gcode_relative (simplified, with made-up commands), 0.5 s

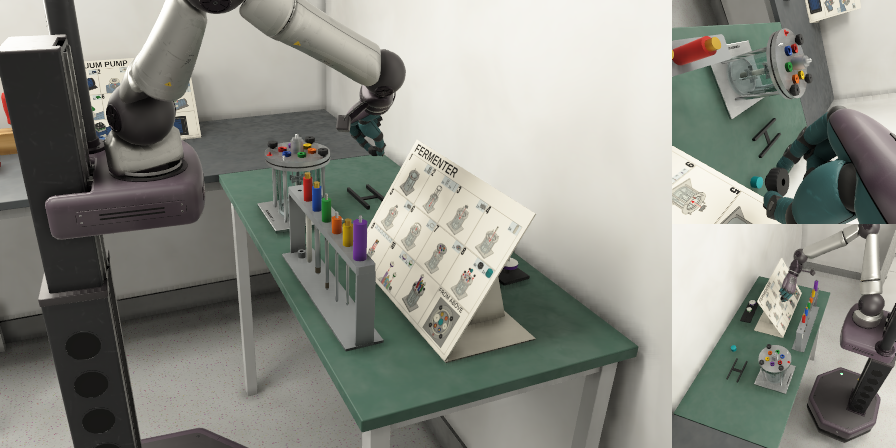R 508 17 279, 46 20 -86, -41 91 0, 10, tips 15 30 124, 15 65 125, 7 45 63, -10 43 56, -22 42 50. Base. Camera 75 -1169 711, 26 86 -43, 96 -28 0

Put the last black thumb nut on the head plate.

G91 G1 X-54.9 Y103.6 Z-17.0 A-0.3 B0.0 C9.9 S0.0
